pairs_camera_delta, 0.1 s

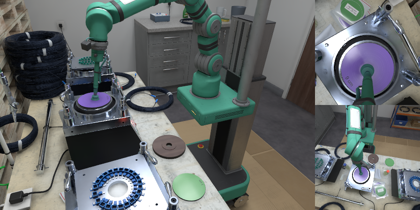R -249 -20 880, -17 89 42, -99 -16 -5, 0. Camera 709, 1 -85 -52

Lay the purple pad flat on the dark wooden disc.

position x=+1 y=-19 z=-11 rotation rx=-1.0 ry=-1.0 rz=+1.6
